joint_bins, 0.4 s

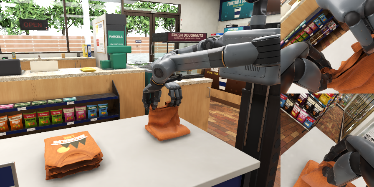R joints 6 77 -17 133 107 -56 -49, 400 -162 931, 1 19 -98, 7 98 19, 0, tips 18 46 119, 25 59 124, 6 59 124, -13 55 121. L joints 84 24 -81 83 105 -46 -29, 528 -167 930, 0 0 -100, 9 100 0, 0, tips 18 -46 120, 25 -60 124, 6 -59 124, -13 -55 121. Torso joints 664. Base. Camera 1032 564 1221, -49 -84 -24, -86 51 0

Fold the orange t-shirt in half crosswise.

135 120 115 128 115 130 135 0 128 128 128 128 128 128 128 128 128 128 128 128 124 133 127 131 127 129 124 0 128 128 128 128 128 128 128 128 128 128 128 128 128 128 128 128
